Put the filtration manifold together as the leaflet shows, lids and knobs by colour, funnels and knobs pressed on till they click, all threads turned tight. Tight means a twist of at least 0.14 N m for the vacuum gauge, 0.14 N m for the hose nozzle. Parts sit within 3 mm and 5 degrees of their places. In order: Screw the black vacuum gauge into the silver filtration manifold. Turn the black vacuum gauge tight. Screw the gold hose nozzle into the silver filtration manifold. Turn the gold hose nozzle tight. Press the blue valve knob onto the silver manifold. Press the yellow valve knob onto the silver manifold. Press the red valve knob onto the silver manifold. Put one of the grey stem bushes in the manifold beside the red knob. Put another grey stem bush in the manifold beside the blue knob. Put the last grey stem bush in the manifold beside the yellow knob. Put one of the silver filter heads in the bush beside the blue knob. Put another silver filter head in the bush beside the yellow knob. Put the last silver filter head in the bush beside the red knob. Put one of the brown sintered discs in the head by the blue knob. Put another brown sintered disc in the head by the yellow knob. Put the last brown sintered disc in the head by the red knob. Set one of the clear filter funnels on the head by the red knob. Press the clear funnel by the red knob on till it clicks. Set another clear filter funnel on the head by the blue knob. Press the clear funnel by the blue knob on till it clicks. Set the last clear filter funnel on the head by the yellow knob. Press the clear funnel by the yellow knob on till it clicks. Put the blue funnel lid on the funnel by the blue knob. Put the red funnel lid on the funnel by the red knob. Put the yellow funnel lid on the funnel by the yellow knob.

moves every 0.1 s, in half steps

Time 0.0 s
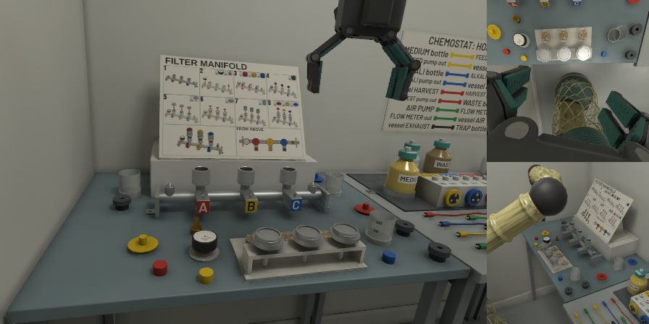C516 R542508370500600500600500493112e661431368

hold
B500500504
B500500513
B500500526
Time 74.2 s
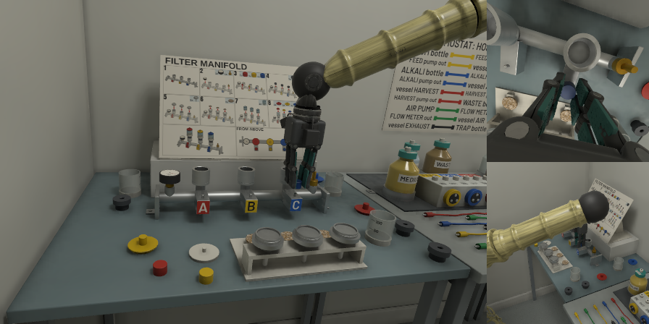C516 R537564428500600500597500522021e644452410

hold
hold
hold
R499504498
R499510498
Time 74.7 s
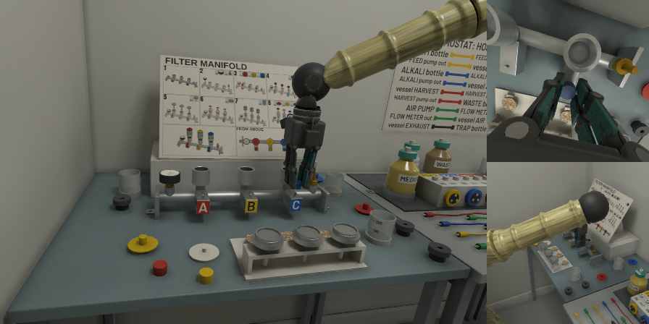C516 R537565428500600500597500522021e644452410

R500512500
R500510500
R500510500
R499512498
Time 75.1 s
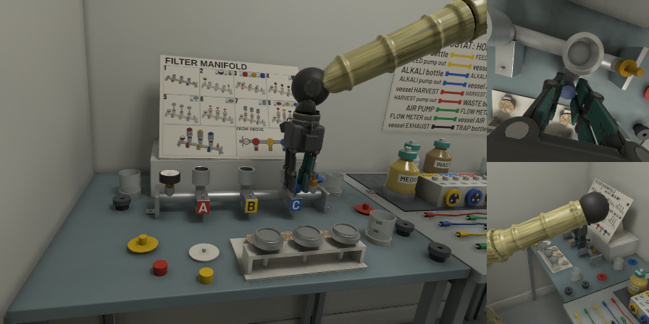C516 R537567428500600500597500522021e643453410

R499512498
R500510500
R502510499
R500510497
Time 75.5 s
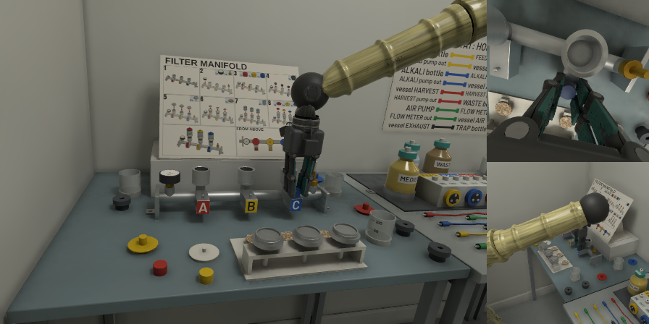C516 R537570428500600500597500522021e642454411

R499510498
R499512498
R500516500
R500522500
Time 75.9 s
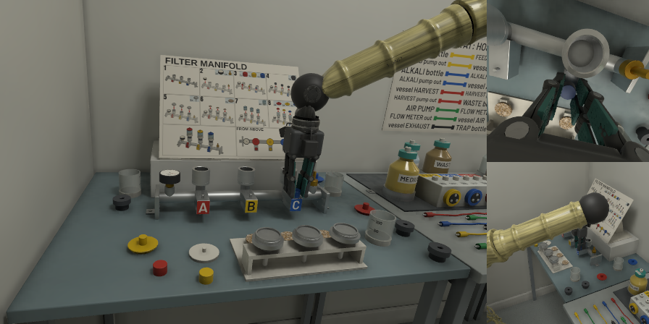C516 R537570428500600500597500522021e642454411

R500526500
R500530500
R500534497
R500540497
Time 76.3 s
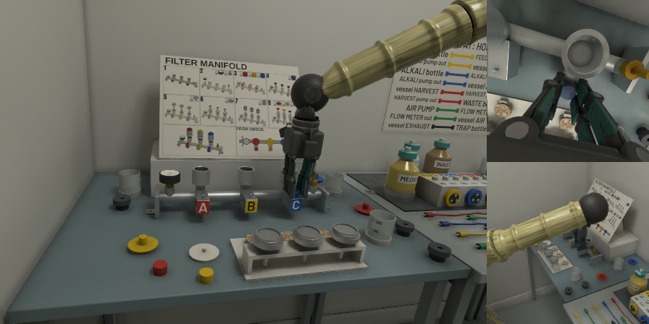C516 R537570428500600501598500522021e642455411

R498504501
hold
R500502500500500500500
hold
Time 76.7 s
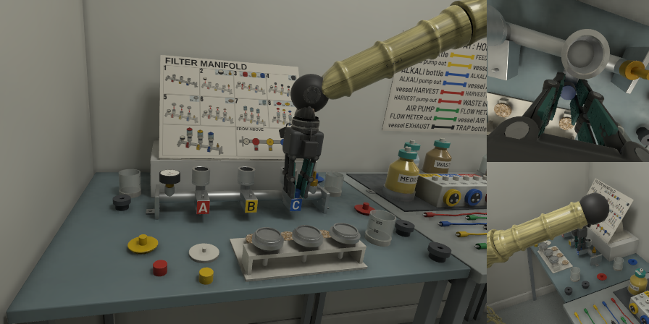C516 R537570428500600500597500522021e642455411

hold
hold
R499498498
R499496498
